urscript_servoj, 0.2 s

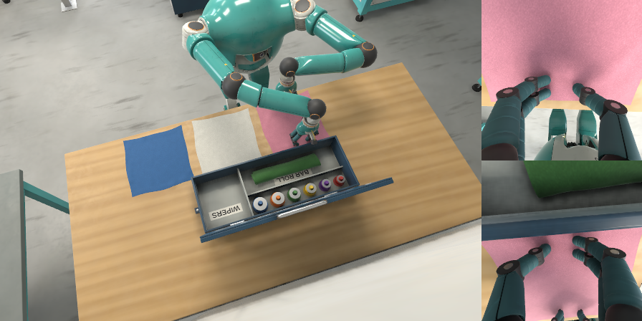R joints 130 19 -88 55 -76 87 -27, 568 91 18, 0 -4 -100, 0 -100 4, 33, tips 0 -26 146, 12 24 147, -12 24 147. L joints 114 56 -70 130 -85 93 10, 370 78 18, 2 3 -100, -1 -100 -3, 33, tips 0 25 146, 12 -25 147, -12 -24 147. Torso joints 342. Base. Camera 1064 -298 1180, -38 9 -92, 27 96 -2
servoj([2.2749, 0.3229, -1.5435, 0.9517, -1.3280, 1.5172, -0.4731]) # right
rq_move(189) # right
set_thumb([0.000, -0.026, 0.146]) # right
set_index([0.012, 0.024, 0.147]) # right
set_middle([-0.012, 0.024, 0.147]) # right
servoj([1.9920, 0.9703, -1.2179, 2.2682, -1.4860, 1.6166, 0.1690]) # left
rq_move(188) # left
set_thumb([0.000, 0.025, 0.146]) # left
set_index([0.012, -0.025, 0.147]) # left
set_middle([-0.012, -0.024, 0.147]) # left
set_torso([0.342])
set_base([0.000, 0.000, 0.0000])

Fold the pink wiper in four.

servoj([2.2731, 0.3200, -1.5459, 0.9477, -1.3290, 1.5192, -0.4753]) # right
rq_move(209) # right
set_thumb([0.000, -0.020, 0.146]) # right
set_index([0.012, 0.018, 0.147]) # right
set_middle([-0.012, 0.019, 0.147]) # right
servoj([1.9894, 0.9698, -1.2219, 2.2643, -1.4847, 1.6198, 0.1646]) # left
rq_move(206) # left
set_thumb([0.000, 0.020, 0.146]) # left
set_index([0.012, -0.020, 0.147]) # left
set_middle([-0.012, -0.019, 0.147]) # left
